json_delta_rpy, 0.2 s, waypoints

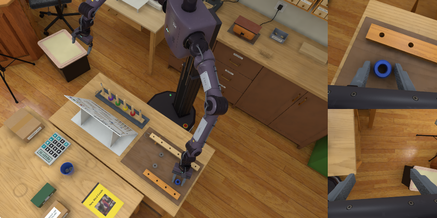R 633 -282 1112, 34 -3 -94, 57 -79 24, 110. L 340 718 888, 36 39 -85, 73 -68 0, 48. Base. Camera 641 887 2326, -25 -40 -88, -92 38 9

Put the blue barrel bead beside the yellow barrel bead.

{"right": {"position": {"x": 0.3, "y": 0.3, "z": -0.1}}, "left": {"position": {"x": 0.5, "y": 0.2, "z": -0.5}, "grip": 0.07}, "base": {"forward": -0.1, "left": 0.0, "turn_left": 0.0}}
